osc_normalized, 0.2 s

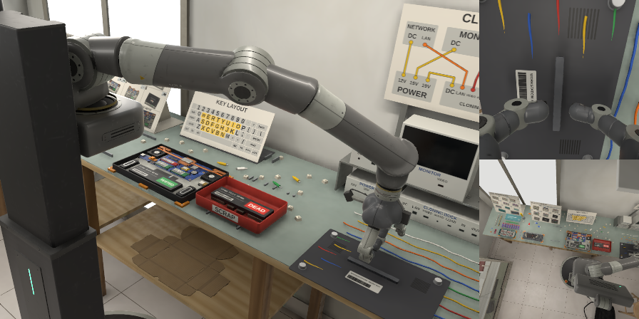R 403 -650 59, 0 1 -100, 100 -4 0, 24, tips 0 -25 158, 30 124 158, 0 22 160, -30 125 157. Base. Camera -566 -876 768, 74 50 -45, 59 -81 6

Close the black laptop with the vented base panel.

[-0.012, -0.057, -0.023, 0.000, 0.000, 0.000, 0.68, 0.000, 0.000, 0.000, 0.000, 0.000, 0.000, 0.000, 0.000, 0.000, 0.000, 0.000, 0.000, 0.000, 0.000, 0.000]
